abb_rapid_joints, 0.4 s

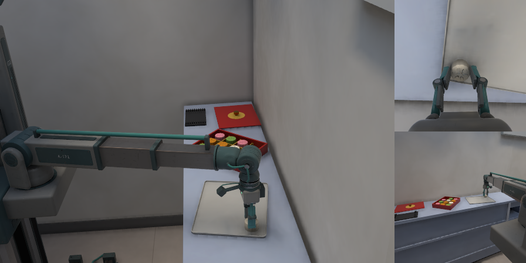R joints 17 92 176 176 0 -92 -21, 825 -244 41, 0 0 -100, -7 100 0, 42. Torso joints 600. Base. Camera 671 -1398 938, 0 90 -44, 100 -3 -6
MoveAbsJ [17.4,92.0,176.1,176.1,-0.2,-91.9,-21.3], vmax, fine, tool0;
g_MoveTo 42.4;
Set_torso [600.0];
Set_base [0.0,0.0,0.0];

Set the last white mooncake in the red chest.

MoveAbsJ [16.5,93.9,175.9,175.9,-0.2,-93.8,-20.4], vmax, fine, tool0;
g_MoveTo 40.5;
Set_base [0.0,-0.3,0.0];
